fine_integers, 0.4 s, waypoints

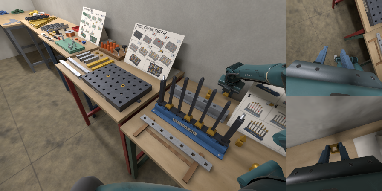R 486 -698 61, 16 -42 -89, -93 -36 0, 29. L 386 268 332, 34 -6 -94, -17 -99 0, 43. Base. Head -21 42. Camera 107 -30 571, 69 -26 -67, -35 -94 0
48578,-69837,6119,23331,-15935,5554,2883,38567,26800,33185,30539,-2604,5426,4270,0,0,0,-3615,7337

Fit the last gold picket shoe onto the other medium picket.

47463,-57324,16850,23554,-15623,5599,44,38564,26800,33185,30539,-2606,5427,4270,8,-5,1,-3610,7337
